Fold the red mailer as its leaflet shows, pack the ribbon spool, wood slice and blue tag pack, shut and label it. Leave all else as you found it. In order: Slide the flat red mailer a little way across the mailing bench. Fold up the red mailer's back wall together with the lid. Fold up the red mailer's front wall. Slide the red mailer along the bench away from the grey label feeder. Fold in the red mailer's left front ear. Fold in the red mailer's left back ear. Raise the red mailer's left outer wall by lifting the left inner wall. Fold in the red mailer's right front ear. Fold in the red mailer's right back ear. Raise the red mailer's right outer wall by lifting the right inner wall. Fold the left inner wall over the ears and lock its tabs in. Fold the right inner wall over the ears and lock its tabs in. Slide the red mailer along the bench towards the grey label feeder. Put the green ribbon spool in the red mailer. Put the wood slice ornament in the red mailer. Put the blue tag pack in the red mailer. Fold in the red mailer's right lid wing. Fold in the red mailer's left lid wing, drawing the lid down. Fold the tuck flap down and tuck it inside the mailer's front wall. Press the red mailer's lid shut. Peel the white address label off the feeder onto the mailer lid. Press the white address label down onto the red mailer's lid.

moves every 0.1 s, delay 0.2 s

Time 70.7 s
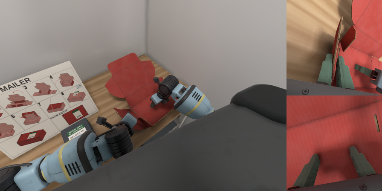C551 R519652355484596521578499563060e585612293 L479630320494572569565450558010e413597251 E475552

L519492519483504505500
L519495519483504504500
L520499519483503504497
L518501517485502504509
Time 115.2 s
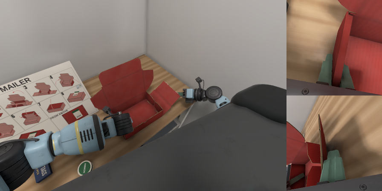C551 R540639363418545537557571541000e606611268 L464650321471587539580500560010e415585262 E475552

R488492493499500501538
R485493491
R484494490500500500526e496504493
R482494488
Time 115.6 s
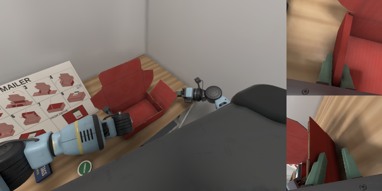C551 R536635360416542534553576537038e606612268 L464650321471587539580500560010e415585263 E475552

R480494487
R479496486
R478499486
R480502487
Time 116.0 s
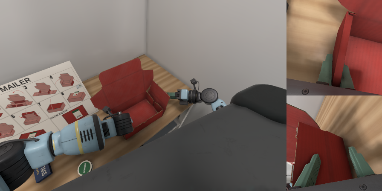C551 R528632354416542535553576537057e604613265 L464650321471587539580500560010e415585263 E475552

R483503489
R485505490
R486505491
R488505492
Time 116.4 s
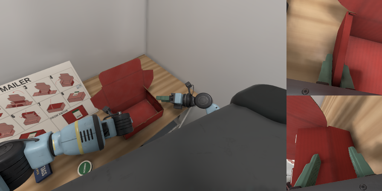C551 R520633349416542535553576537056e602615261 L464650321471587539580500560010e415585262 E475552

R490503493
R494502496
hold
hold
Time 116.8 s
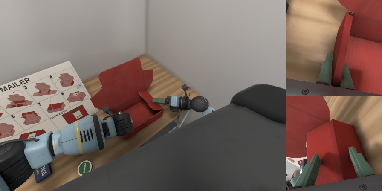C551 R516633346416541535553577537057e600616259 L464650321471587539580500560010e415585263 E475552

hold
R496503502502497494500
R493504503504495488500
R493503504504496485500
R494503504504496485500
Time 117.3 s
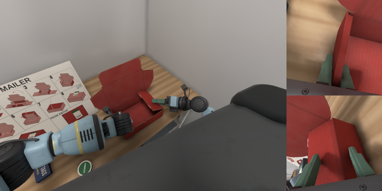C551 R515633346416543534554575539057e600616261 L464650321471587539580500560010e415585263 E475552

R494504505504496485500
R494504505505496485500
R495504505504497485500
R496505505504497485500
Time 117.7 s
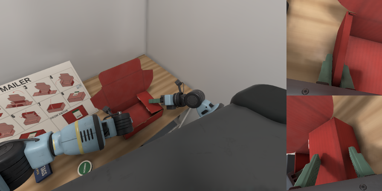C551 R513634347425558533566559547057e600615269 L464650321471587539580500560010e416585263 E475552

R496506506504497485500
R495507506504498484497
R496509506503498485500
R497510506503498485500
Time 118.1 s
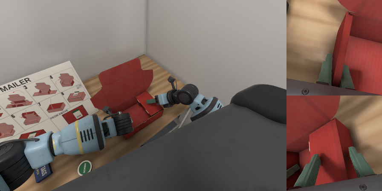C551 R511636349438571534575539554057e597614276 L464650321471587539580500560010e416585263 E475552

R497512506504499484500
R497513507504499485494
R499515508503499485500
R500516508503500485493
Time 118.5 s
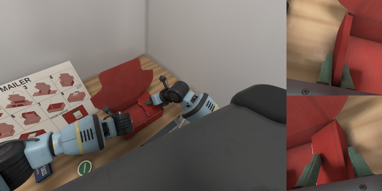C551 R509640351455581537580518557054e592614283 L464650321471587539580500560010e416585263 E475552

R501516506502500491500
R502515504501500497493
R504511503
R503504503500500500490
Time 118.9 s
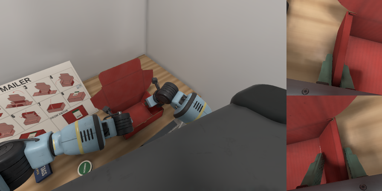C551 R509645354470586541582501558041e586614287 L465650321471587539580500560010e416585263 E475552

R504501504
R505501505500500499490
R506500505
R505501504
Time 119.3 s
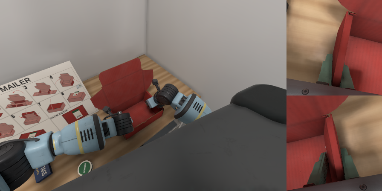C551 R510648354470586540581501558025e587614287 L465650321471587539580500560010e416585263 E475552

R504501503501501499490
R504501503501501499490
R501502502500500499496
hold
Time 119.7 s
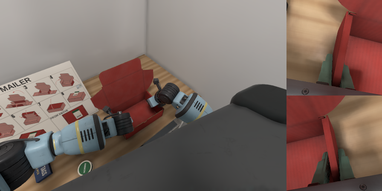C551 R511648355470586541582501558013e588614287 L465650321471587539580500560010e416585263 E475552

hold
R500502501500500499497
hold
hold
R500509501
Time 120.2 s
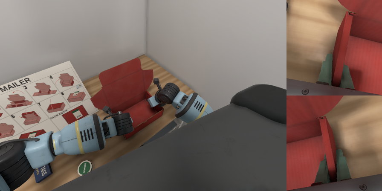C551 R511648355471586541582500558010e588614287 L465650321471587539580500560010e416585263 E475552

R500515501 L498507501
R500521501 L499512501
R500525500 L499516501
R500523500 L499517501
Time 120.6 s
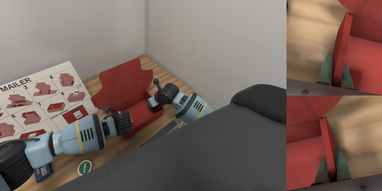C551 R511649357471586542581499558010e587614288 L464651322471587539580499560010e416585263 E475552

R500520500498500500516 L498517501501499502517
hold
L498516501
hold
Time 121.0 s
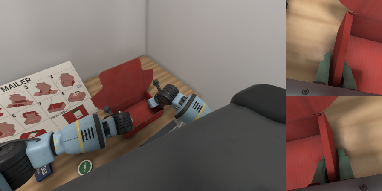C551 R511651356471587540581500558024e587614287 L465651322472588538580500560024e416585263 E475552

R499514502 L497514502
R499509502 L497509502e503501501
R499503502 L497503502
R499502502 L497502502
